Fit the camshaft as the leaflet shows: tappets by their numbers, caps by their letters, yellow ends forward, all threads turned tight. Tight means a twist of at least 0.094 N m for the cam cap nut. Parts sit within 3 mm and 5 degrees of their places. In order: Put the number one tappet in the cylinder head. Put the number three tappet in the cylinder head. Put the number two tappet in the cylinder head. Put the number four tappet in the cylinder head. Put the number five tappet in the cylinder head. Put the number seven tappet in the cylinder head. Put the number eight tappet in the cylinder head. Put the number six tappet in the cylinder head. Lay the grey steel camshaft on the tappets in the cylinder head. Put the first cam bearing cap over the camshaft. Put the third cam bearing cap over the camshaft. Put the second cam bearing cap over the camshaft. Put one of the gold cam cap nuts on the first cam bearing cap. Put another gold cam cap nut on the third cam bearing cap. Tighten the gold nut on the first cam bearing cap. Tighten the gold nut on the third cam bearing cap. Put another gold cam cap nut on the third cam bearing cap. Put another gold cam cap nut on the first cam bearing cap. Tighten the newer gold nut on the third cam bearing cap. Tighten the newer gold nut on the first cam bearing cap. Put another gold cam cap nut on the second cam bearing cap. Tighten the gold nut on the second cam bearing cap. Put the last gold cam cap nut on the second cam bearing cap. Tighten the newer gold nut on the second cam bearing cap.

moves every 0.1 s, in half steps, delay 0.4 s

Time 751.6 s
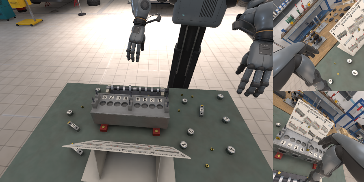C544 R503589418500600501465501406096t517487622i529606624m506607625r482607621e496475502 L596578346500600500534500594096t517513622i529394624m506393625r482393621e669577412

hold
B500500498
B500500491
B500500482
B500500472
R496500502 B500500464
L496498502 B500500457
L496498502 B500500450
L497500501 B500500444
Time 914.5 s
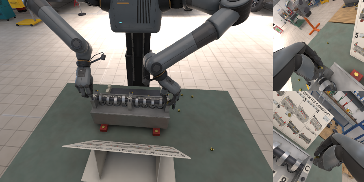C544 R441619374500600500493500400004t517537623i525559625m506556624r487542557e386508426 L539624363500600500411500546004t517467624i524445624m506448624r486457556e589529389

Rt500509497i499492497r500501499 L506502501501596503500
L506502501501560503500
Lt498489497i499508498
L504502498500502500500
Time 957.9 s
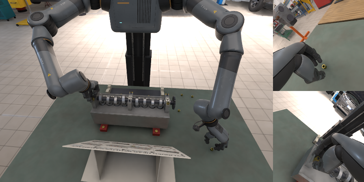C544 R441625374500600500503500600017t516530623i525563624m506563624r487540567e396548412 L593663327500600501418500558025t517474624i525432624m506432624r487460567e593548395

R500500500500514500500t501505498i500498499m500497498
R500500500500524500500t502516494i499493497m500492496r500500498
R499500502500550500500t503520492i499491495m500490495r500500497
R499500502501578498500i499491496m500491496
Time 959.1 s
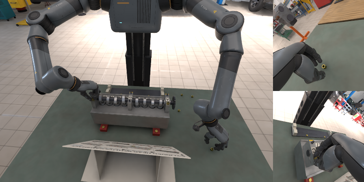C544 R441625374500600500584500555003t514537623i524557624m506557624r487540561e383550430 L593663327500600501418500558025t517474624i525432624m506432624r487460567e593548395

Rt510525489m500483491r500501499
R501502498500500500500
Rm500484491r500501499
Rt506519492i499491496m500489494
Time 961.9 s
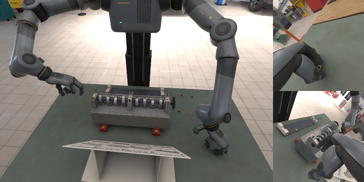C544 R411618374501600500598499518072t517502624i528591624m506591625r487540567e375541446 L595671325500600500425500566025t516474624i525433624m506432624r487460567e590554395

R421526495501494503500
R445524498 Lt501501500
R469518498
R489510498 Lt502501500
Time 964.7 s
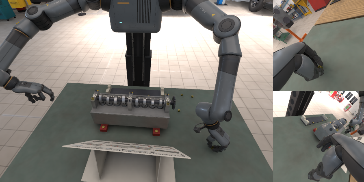C544 R375628374500600500597500525073t517502624i528591624m506591625r487540567e379548438 L594666326500600500421500561004t517465623i524443624m506446624r487460562e592551395

L439404548502430501500e491460488
L435408547503430499500r500499499
L427414549503428499500
L415424550502428501500
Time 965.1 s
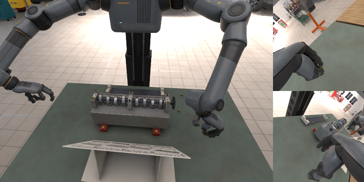C544 R375628374500600500597500525073t517502624i528591624m506591625r487540567e379548438 L583645335500600499402500520004t517465623i524444624m506446625r487459558e595539394

L407434547502430501500
L401444546503430499500
L395454544502430501500
L388466543502428501500
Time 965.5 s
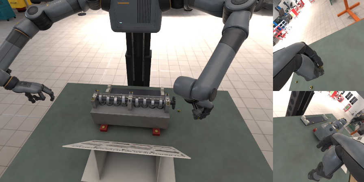C544 R375628374500600500597500525073t517502624i528591624m506591625r487540567e379548438 L568626345500600499406500467004t517465623i524444624m506446625r487458557e594532392

L385474541502428501500
L383484537502430501500
L381490536502430501500
L379494535499428502500
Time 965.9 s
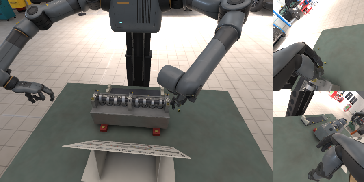C544 R375628374500600500597500525073t517502624i528591624m506591625r487540567e379548438 L544614357500600499441500419004t517465623i524444624m506446625r487458557e586534388

L379496535499428502500
L380496538501430503500
L380496538501428503500
L381496536501428503500e479516497
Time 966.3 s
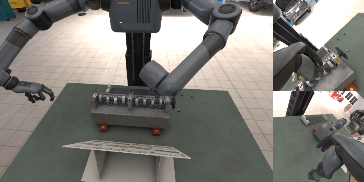C544 R375628374500600500597500525073t517502624i528591624m506591625r487540567e379548438 L518611365501600499490499401004t517465623i524444624m506446625r487458557e579540386

L381496536499430502500t500489497m500506497r500499499
L379496535499428502500
L379496535499428502500
L379500535498428503500
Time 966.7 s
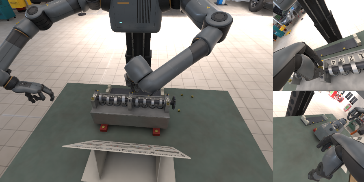C544 R375628374500600500597500525073t517502624i528591624m506591625r487540567e379548438 L492610373501600500542499409004t517465623i524444624m506446625r487458557e574545385

L381506536498428503500
L389514534500432504500
L401524530500440504500
L425534521499452502500
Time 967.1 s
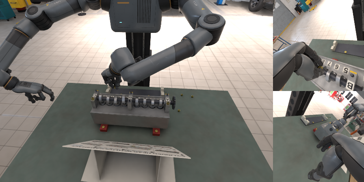C544 R375628374500600500597500525073t517502624i528591624m506591625r487540567e379548438 L470610380502600500578498438004t516466624i524444624m506446625r486457556e569546384

L458540512499464502500
L483532506498478503500
L495514501
hold
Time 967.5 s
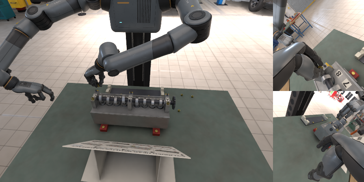C544 R375628374500600500597500525073t517502624i528591624m506591625r487540567e379548438 L447614387501600500598499480004t516466624i524444624m506446625r486457556e555542381

hold
L500500500500500500500
L500502500
L500506500
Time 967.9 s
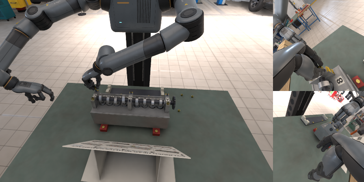C544 R375628374500600500597500525073t517502624i528591624m506591625r487540567e379548438 L443619388500600500600500494004t516466624i524444624m506446625r486457556e549541381

L500508500
L500508500
L500506500
L500506500
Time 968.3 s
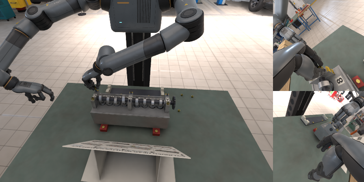C544 R375628374500600500597500525073t517502624i528591624m506591625r487540567e379548438 L443619388500600500600500494004t516466624i524444624m506446625r486457556e549541381

L500508500
L502508501
L502506501
hold
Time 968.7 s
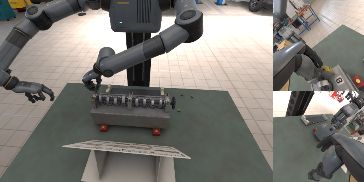C544 R375628374500600500597500525073t517502624i528591624m506591625r487540567e379548438 L443621388500600500600500494004t516466624i524444624m506446625r486457556e549542381

L500500500
hold
hold
L500502500
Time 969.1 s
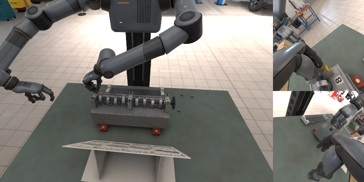C544 R375628374500600500597500525073t517502624i528591624m506591625r487540567e379548438 L443623388500600500600500494004t516465624i524444624m506446625r486457556e548543382

hold
L500504500
L500504500
L502504501500506500500
L502502501500512500500
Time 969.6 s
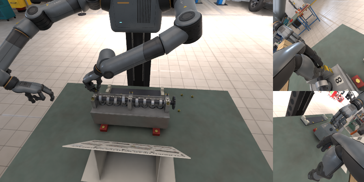C544 R375628374500600500597500525073t517502624i528591624m506591625r487540567e379548438 L443623388500600500600500494004t516466624i524444624m506446625r486457556e548543382

L500502500502520501500
L500502500500532500500
L502502501500554500500
L500502500501576498500
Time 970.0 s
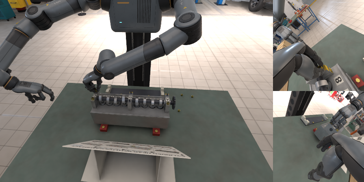C544 R375628374500600500597500525073t517502624i528591624m506591625r487540567e379548438 L443623388500600500600500491004t516466624i524444624m506446624r486457556e548544382

L500500500501586498500
L501500498500586500500
L501500498500586500500
L501500498500580500500
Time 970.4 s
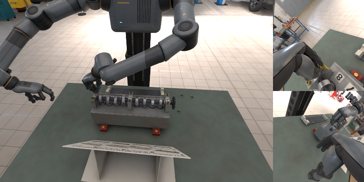C544 R375628374500600500597500525073t517502624i528591624m506591625r487540567e379548438 L443623388500600500588500452004t516466624i524444624m506446624r486457556e545554385

L500498500500550500500
hold
hold
hold
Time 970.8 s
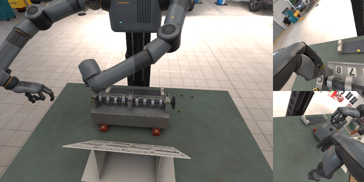C544 R375628374500600500597500525073t517502624i528591624m506591625r487540567e379548438 L443623387500600500542500409004t516465624i524444624m506446624r486457556e529555390

R512492503500478500500t500506500i499493500m500495500 Lt500494499i500503499m500503499
R524486507500454500500t500512500i499488500m500489500 L500498500500498500500t501500500i500500501m500501500
R539484509500434500500t500512500i499487500m500488500 L501498498500496500500t500501500i500499500m500499500
R551484512499418502500t500511500i499488500m500488500 L501498498500496500500t500501500i500498500m500498500
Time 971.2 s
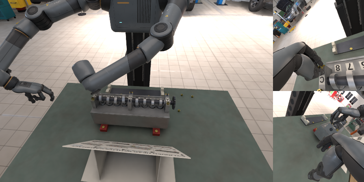C544 R375628374500600500597500525073t517502624i528591624m506591625r487540567e379548438 L443623388500600500535500406004t516466624i524444624m506446624r486457556e526555391

R557486513501408503500t500510500i499488500m500488500 L501498498500496500500t500502499i500498499m500498499
R559488514502404501500t500509500i499493500m500489500 L503494499t500503499i500497499m500497499
R559490514502404501500t500509500i500495500m500494500 L512480500t500507499i501492499m500488499r500501504
R561490515500404500500t500501500m500498499 L530466501t500506500i501491500m500486500r500503506
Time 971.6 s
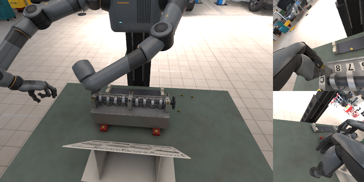C544 R382625375500600499580500560050t517513624i526579624m506580625r487540567e379546435 L443623388500600500537500407007t517467624i524443625m506445625r486457556e527554390

R561488515500404500500t501510498i499492499m500494498r500500498e506478482 L567470500500498500500i501494500m500490500r500502507
R562488513501404503500t500502500i500499500m500499500r500501500e508476479 L603482498i500498501m500498501r500501506
R564490514501404503500t501508498i500498499m500497499r500500499 L624490499r500500504
R564492514501406503500t500498501i500503501m500502501r500500501 L628494499r500500503
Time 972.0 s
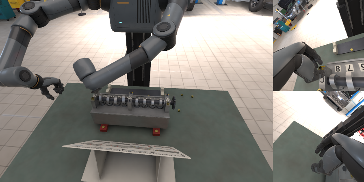C544 R394623378500600500519500598029t517524624i526569625m506569625r487540567e381542431 L445620387500600500538500407019t517472623i525436624m506437624r487458558e529554389

R561492515500406500500 L627496501t500499500m500501500
R558492516500406500500 L626498500
R558494516500406500500 L626498500
R561494515500404500500 L627498501503498499500
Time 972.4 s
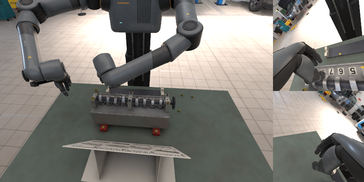C544 R408621381500600500448500585020t517529623i525566624m506566624r487540566e382537427 L467616387500600499539500408026t517475623i525432625m506432625r487460565e551551384

R561492515499404502500 L628500499
R561494515499406502500 L629500498
R560496517500406500500 L627500498
R556496515500406500500 L624500499
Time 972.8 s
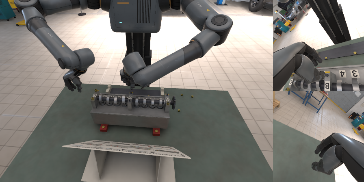C544 R421619384500600500404501528025t517526624i525568625m506567625r487540567e383534425 L495615386500600499539500408025t517474623i525433625m506432625r487460566e577548387

R552498514499412502500e496476507 L624504499
R548500512499422502500 L624512499501498498500
R539504509500438500500 L619530499
R526506506500456500500 L611550496
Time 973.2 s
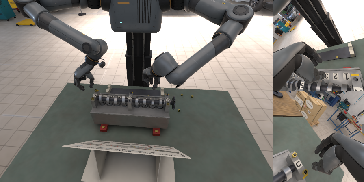C544 R434618387500600500410500457025t517526624i525568625m506567625r487540567e383530424 L523615385499600500540500408025t517474623i525433625m506432625r487460566e599542398

R512504503500478500500 L595574496
R503502499501494498500 L578594498
R498502499 L557608499
L539614500
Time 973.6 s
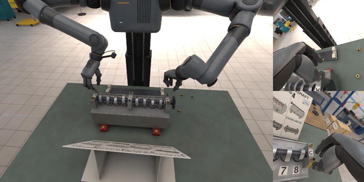C544 R444618390500600500446500416025t517526624i525568625m506567625r487540567e382526426 L550620385500600500541500409025t517474623i525433625m506432625r487460566e613536411

R499500502500500500500 L525610501498498499500
L514598499
L506578501
L502554501
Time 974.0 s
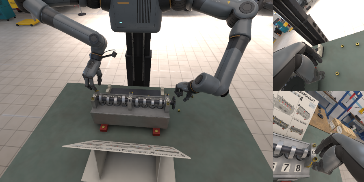C544 R445619390500600500451500413025t517526624i525568625m506567625r487540567e381525427 L567645384500600501541501409025t517474623i525433625m506432625r487460566e613545414

L500528500
R500500500
hold
hold
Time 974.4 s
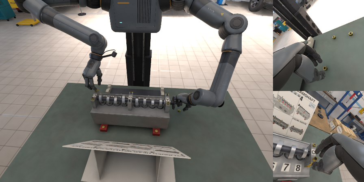C544 R445619390500600500451500413025t517526624i525568625m506567625r487540567e381525427 L569661385500600501541501409025t517474623i525433625m506432625r487460566e609555413

R496506495t500503500i500497500m500498500 L496508507500524500500
R489514491t500505499i500496499m500498499r500500499 L492518514500544500500
R489520491t500502500i500498500m500498500r500499500 L490526513500542500500
R492522493r500500501 L493528508500530500500
R498518496r500500501 L498526503500516500500
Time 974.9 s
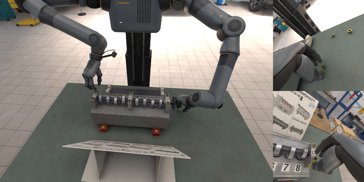C544 R445619390500600500451500413025t517526624i525568625m506567625r487540567e381525427 L569664384500600500541500409025t517474623i525433625m506432625r487460566e608557413

R500514500 L499520502
L501512503
hold
hold
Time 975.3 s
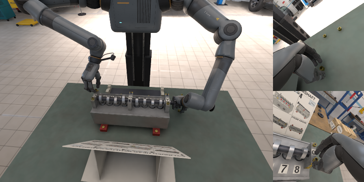C544 R443623388500600500451500413020t517529624i525565625m506565625r487540567e381527427 L567669387500600500514500401025t517474623i525433625m506432625r487460566e603560409

R501500498 Li500499500
Rt500504500i500496500m500497500 Lt500498500i500503500m500503500
R501500498500502500500t500506500i499493500m500495500 L502504501t500495500i499506500m500505500
Rm500495500 L502502501m500505500
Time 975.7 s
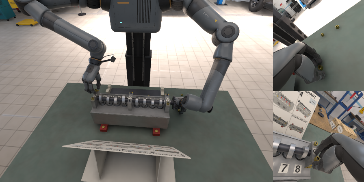C544 R443625388500600500451500413020t517528624i525565625m506565625r487540567e382528427 L567671387500600500512500401025t517474623i525433625m506432625r487460566e602561408

R502500501500504500500t500505500i499494500m500495500 L503502499t500495500i499507500m500506500
R501500498500504500500t500502499i500498499m500499499 Lt500496500i499507499m500506500
R501500498500504500500t500505498i500497498m500499499r500500498 L503500499t500496500i499507499m500506500
R501500498500508500500t501507498m500499499r500500497 Lt500496500i499507499m500506499
